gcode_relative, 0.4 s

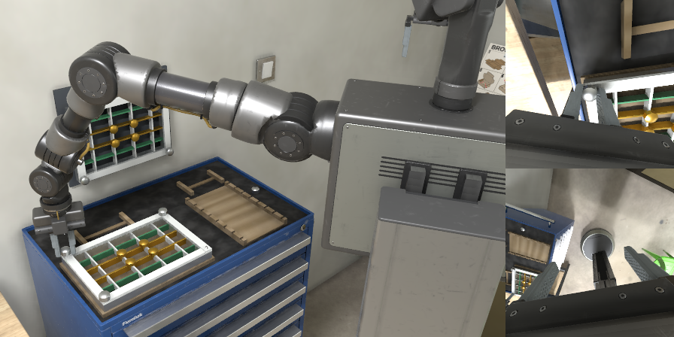R 487 12 497, 0 0 -100, 0 -100 0, 110. L 59 802 48, 0 0 -100, 57 -82 0, 24. Base. Camera -797 114 850, 85 22 -49, 26 -96 3

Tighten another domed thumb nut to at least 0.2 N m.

T2 G91 G1 X0.4 Y0.2 Z-0.1 A-0.1 B0.0 C-47.5 S0.0
